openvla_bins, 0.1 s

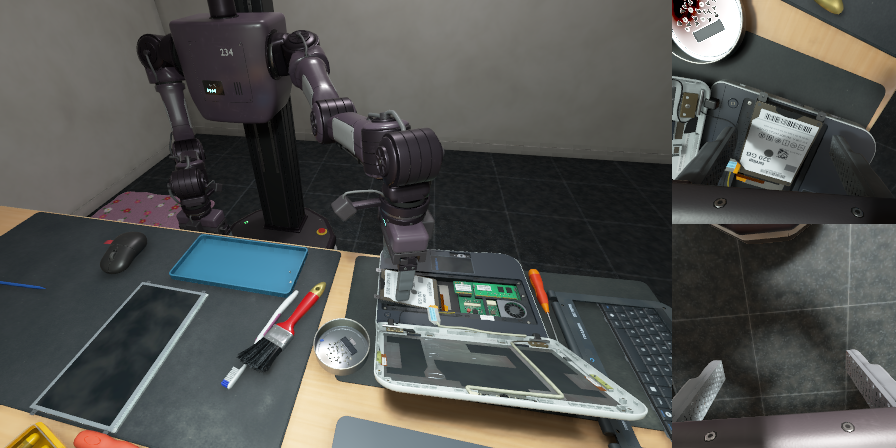R -347 64 927, 4 78 63, 97 11 -20, 110. L 99 78 550, 3 78 62, -10 -62 78, 85. Camera 1227, -4 -78 -63

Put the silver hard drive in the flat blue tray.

128 128 128 128 128 128 255 127 130 129 129 139 136 196
